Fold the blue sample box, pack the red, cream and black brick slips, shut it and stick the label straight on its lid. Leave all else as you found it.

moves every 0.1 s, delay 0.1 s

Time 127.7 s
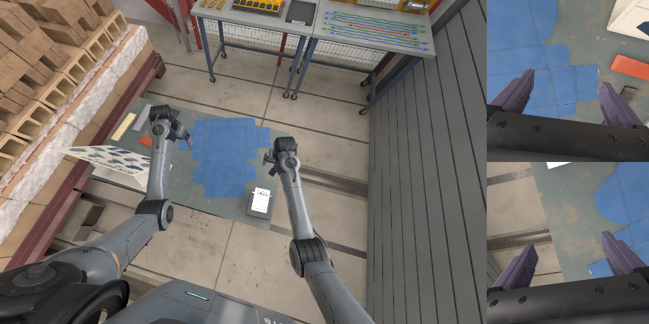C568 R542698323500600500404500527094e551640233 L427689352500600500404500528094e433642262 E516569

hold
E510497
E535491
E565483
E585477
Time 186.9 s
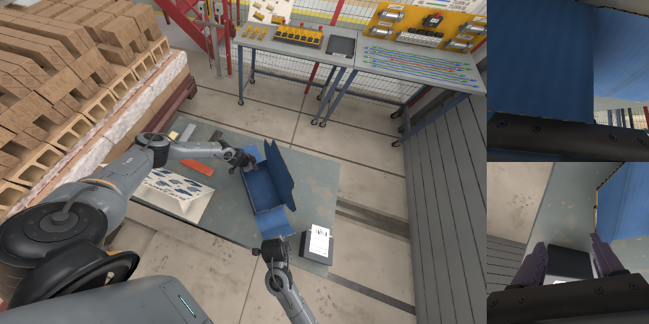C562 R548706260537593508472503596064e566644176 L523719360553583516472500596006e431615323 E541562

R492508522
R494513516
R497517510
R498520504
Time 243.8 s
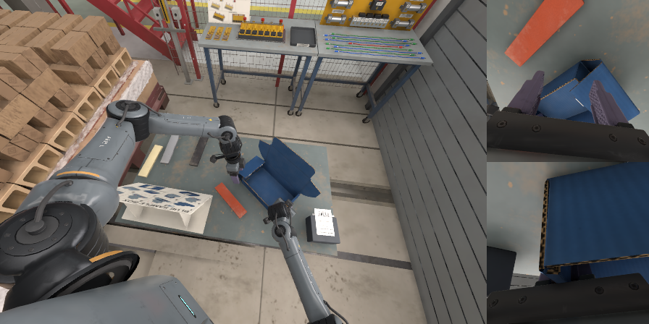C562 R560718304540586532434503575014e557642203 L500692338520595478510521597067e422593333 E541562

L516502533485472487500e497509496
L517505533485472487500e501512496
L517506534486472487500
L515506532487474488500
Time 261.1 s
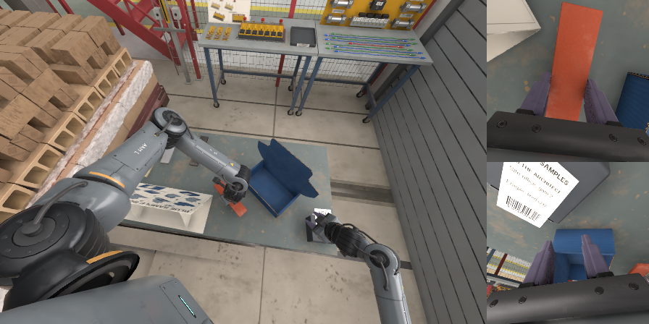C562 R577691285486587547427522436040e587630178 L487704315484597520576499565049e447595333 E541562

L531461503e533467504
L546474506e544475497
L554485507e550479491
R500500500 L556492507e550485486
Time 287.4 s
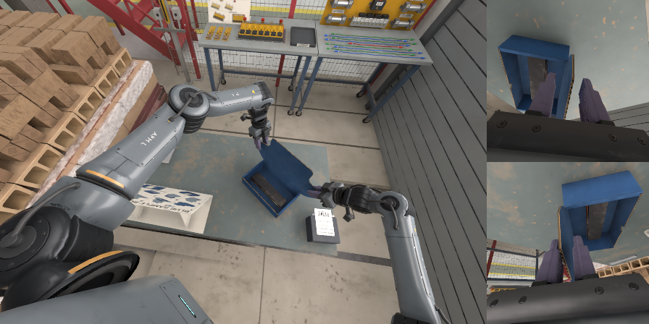C562 R577678311464584542425501434012e591613210 L527677369517597480575501566034e468580332 E541562

hold
hold
hold
R499500500500504500500 L499500500500496500500
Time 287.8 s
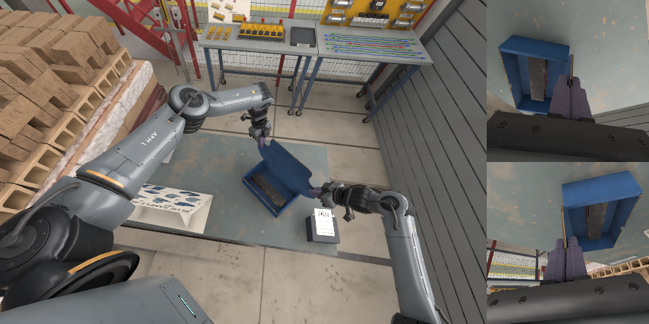C562 R577678311464584542425501434006e591613210 L527678369517597480575501566005e468580332 E541562

R498500498500511500500 L497500498500489500500
R495500497500518499500 L495500495500482500500
R493500496500523499500 L494500494500477500500
R491500496500527500500 L495500493500473500500
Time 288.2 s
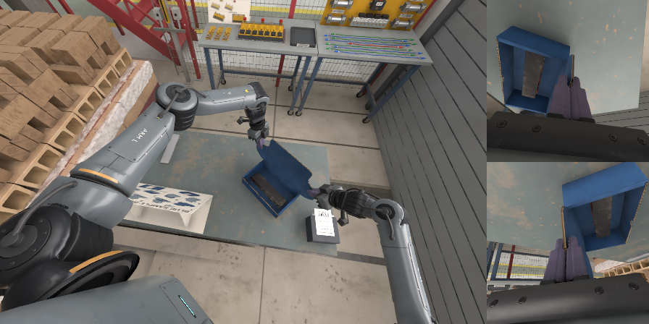C562 R575678310477584549411501455006e590619202 L525677367521597485557501582005e457580335 E541562

R490500497500529500500 L496500492500471500500
R490500498501529500500 L496503490500470500500
R490500499501529500500 L497503490500470500500
R490500501500529500500 L498503490500471500500e481505500
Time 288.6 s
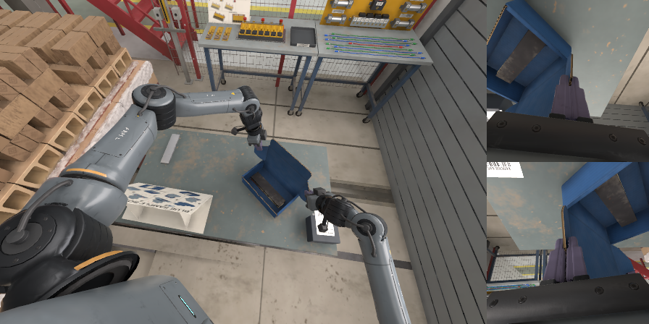C562 R572678309497584554400502492006e587626196 L524677364525597495521500598002e446582337 E541562

R490500502500529500500 L500503491500471500500e489504500
R490500503500530500500 L501502491500470500500
R490500504500530500500 L502502491500470500500
R491500505501529500500 L503502492500471500500
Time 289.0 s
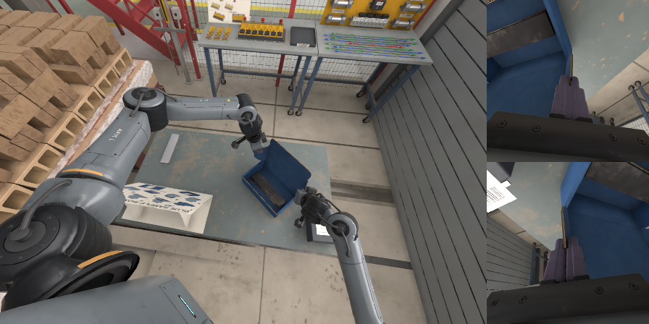C562 R568677309524584549409502542006e576634199 L524677359525597508470500595002e439585336 E541562

R491500506501528500500 L504502492499472500500
R492500505501526499500 L503503492500474499500
R491501503503523497500 L501504492502477497500
R489503500506519494500 L498506491505482493500
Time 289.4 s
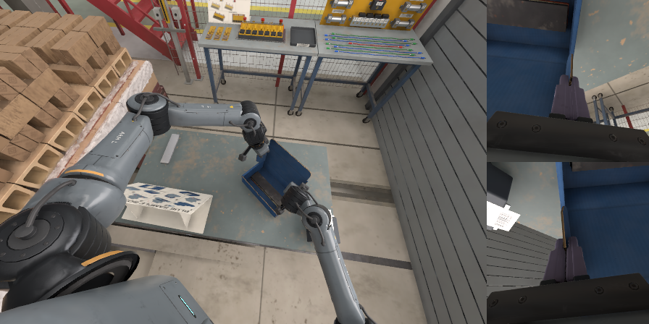C562 R564678311543582538433501574006e570634207 L525677355522596519436500577002e439589335 E541562

R486505496510512490500 L494509489508488489500e473506498
R485508492513506487500 L490511488511493486500
R486510490513502485500 L489513488513497485500
R487512489513500485500 L488514488513500485500e458516487
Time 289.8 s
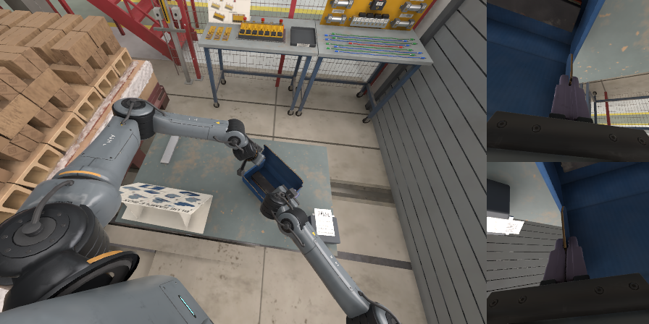C562 R559680308560568543442499582006e577626212 L522680351536587535427503568002e429591334 E541562

R489513490512499486500 L488514489513502487500e463519484
R491513491511499486500 L489514490512502489500e473520484
R494509493508499490500 L492510494509501493500e484515489
R498504497503500496500 L496505497
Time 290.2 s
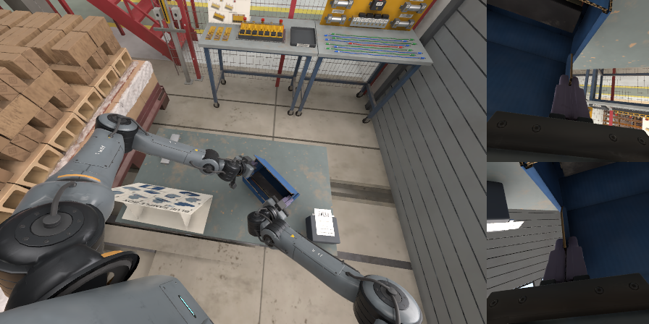C562 R555686304572543555440496580006e576613228 L517686347554568550429506570002e411600327 E541562

hold
R500501500
R500502500500500500512 L500502500500500501500
hold
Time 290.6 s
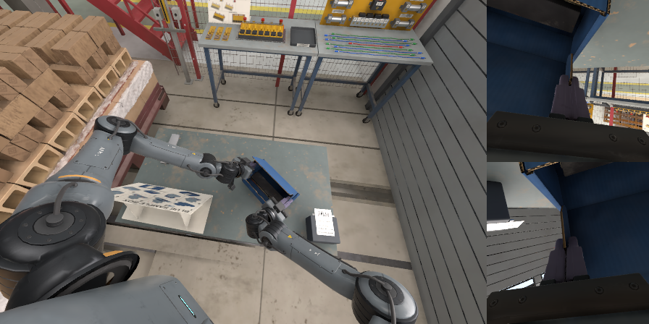C562 R555686304572542555441496580006e575613228 L517686347554568550429506570002e411600327 E541562

hold
hold
hold
hold
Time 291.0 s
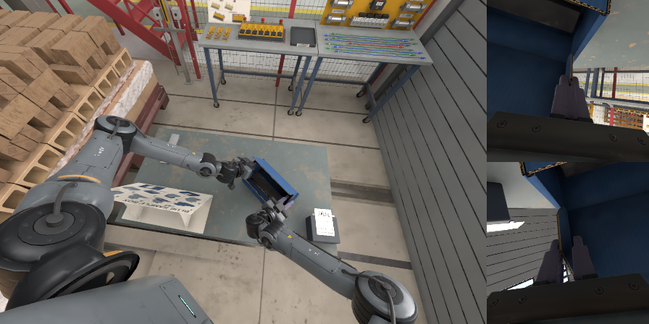C562 R555686304572542555441496580018e575613228 L517685347554568549429506570002e411600327 E541562

R499499500
R492495495
R483490487
R479488483
R481488484
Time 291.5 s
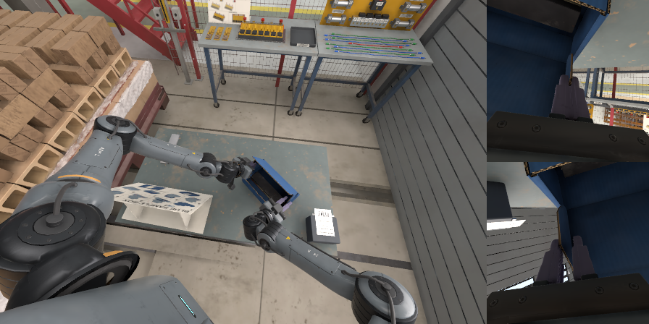C562 R550683300572542555440496580018e575613228 L517685347554568549429506570002e411600327 E541562

R492490482501499510500
R506492478503496525500
R516492477504495532500
R515491478505495534500e550490433
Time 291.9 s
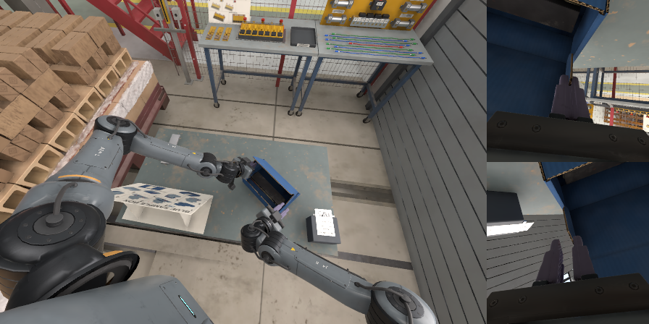C562 R547680293562553558440484578018e585611220 L517685347554568549429505570002e411600327 E541562

R510492484506495535500e537499424
R508493492506495535500e523507424
R506494498505495535500e514503437
R505494501505494535500e511493454
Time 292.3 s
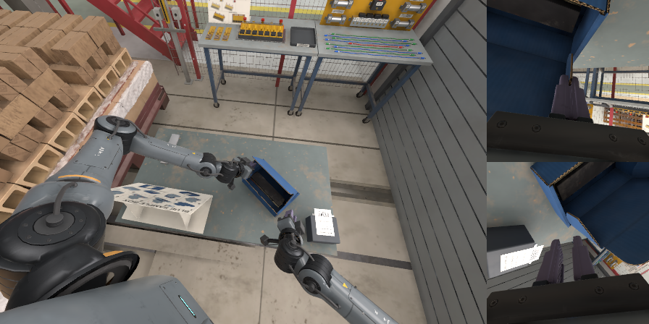C562 R552676286518572567456445571018e602611183 L517685347554568550429505570002e411600327 E541562

R503494503505494535500e509490465
R503494504505495536500e506491474
R503494505505495536500
R503492505505494535500
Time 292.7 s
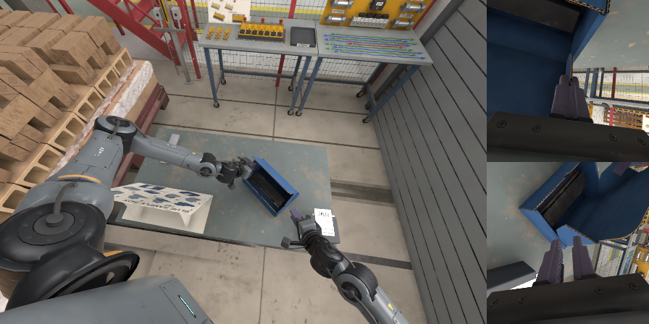C562 R554673288476565572486424564018e605608171 L517686347554568550429505570002e411600327 E541562

R503491505505494535500
R505491505505495535500
R505490505505495535500
R505489506505494535500e481529507
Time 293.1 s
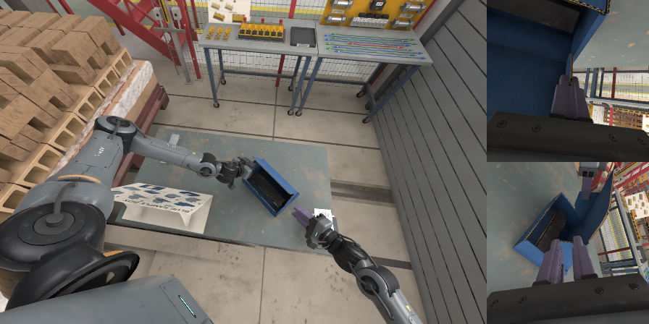C562 R555669290442537573523422558018e602612170 L517686347554568550429505570002e411600327 E541562

R504489506505494535500e474537512
R504490506505495535500e471536519
R500490513505496530500e470530529
R492491521504497525500e471523537
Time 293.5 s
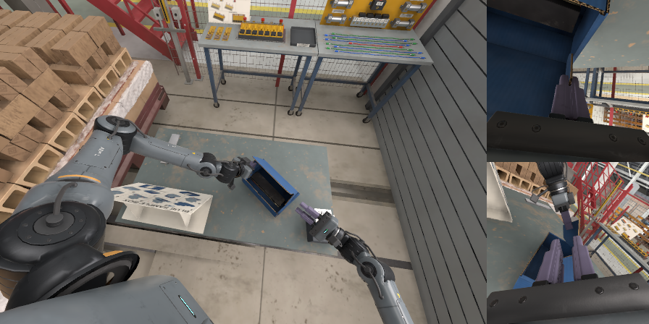C562 R557664293427496569556439556018e590627179 L517685347554568550429505570002e411600327 E541562

R490494517503498516500e480514529
R495498507501499506500e492505512
Re499501502
hold
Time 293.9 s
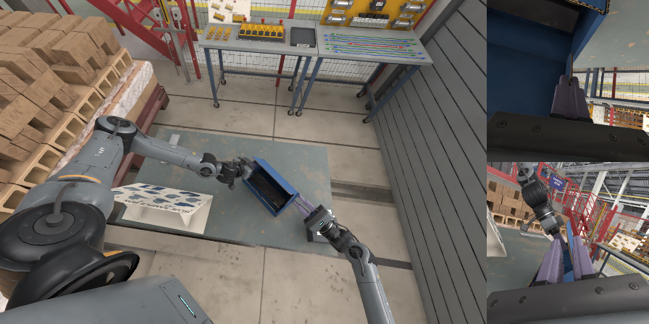C562 R554662299428480566566450556018e585631186 L517686347554568550429505570002e411600327 E541562

R500500500500500500524
R501500500
R502500502500499500500
R499500505
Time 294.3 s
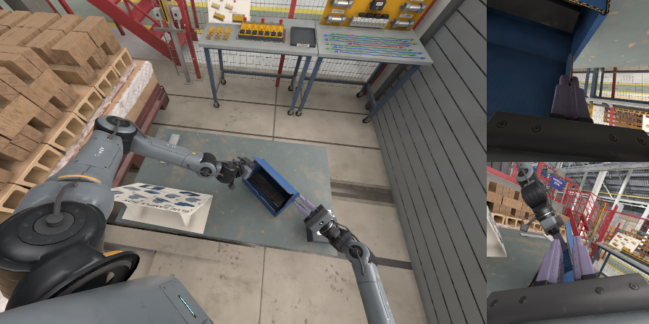C562 R555662299428480566565450556024e585630187 L517686347554568550429505570002e411600327 E541562

R495499508
R491500510e492504512
R490500512e489505515
R489500512e490504514
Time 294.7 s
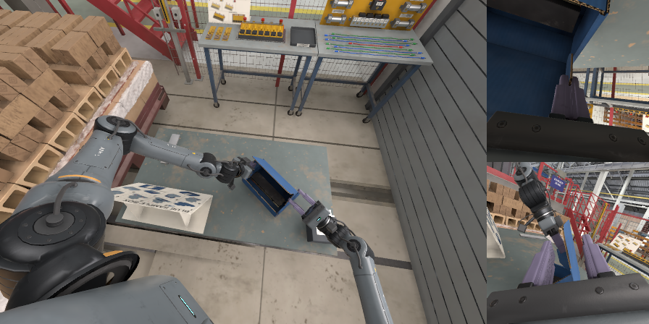C562 R552662303427479566565450556042e583631190 L517686347554568550429505570002e411600327 E541562

R491500511e491503513
R494500508e494502509
Re498501504
hold
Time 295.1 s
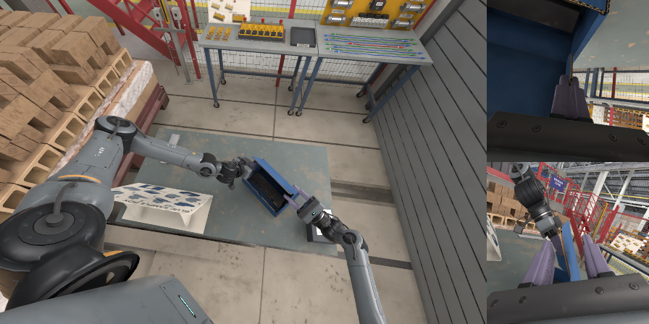C562 R549662307427480566565450557042e579632196 L517686347554568550429505570002e411600327 E541562

hold
R500500499500500500460 L501502499500500501516
R500500499500500500460
R500500500500500499460
R500500500500500499461 L499501498
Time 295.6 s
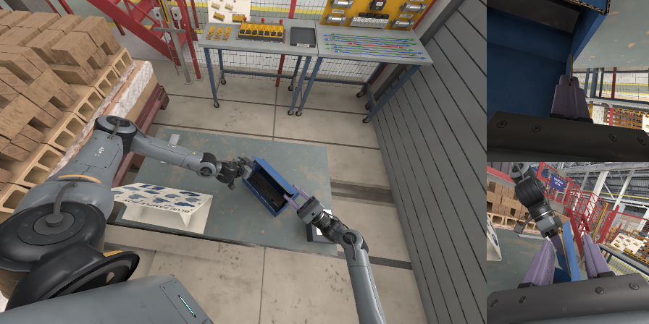C562 R549662307427480566565449557032e579632196 L517686347554568550429505570009e411600327 E541562

R500501499500500500500 L493492493
L486483487
R497504498 L484481484
R497504498500499499500 L483481486
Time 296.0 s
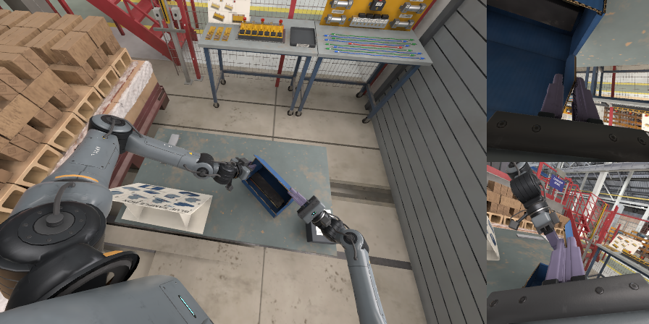C562 R549661307428479566565448555002e579633195 L513681343553569550429505570018e405597326 E541562

R493508494507499490500e501499502 L473481493497501504500
R489512491515499480500 L464482498494502508500
R489514491518499477500 L474482495491503511500e489471503
R494511495518500476500 L489483489489503513500e510477512
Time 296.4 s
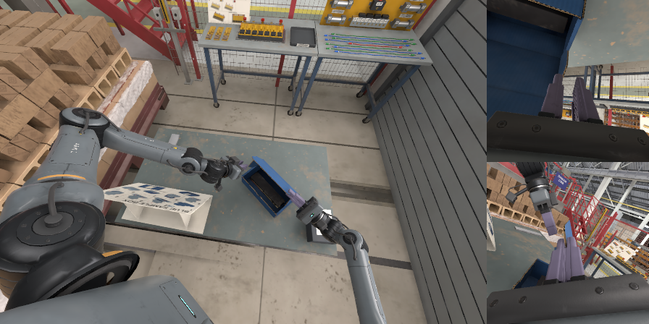C562 R547663305425482564557433548002e580632195 L502673341550573546429504571018e397589324 E541562

R497510498519500475500 L497482488488503514500e524482516
R498512498522500471500 L503482481486504517500e542485521
R497515498525501467500 L509479477485504520500e559483525
R499517499528501465500 L520481475487503519500e568486523
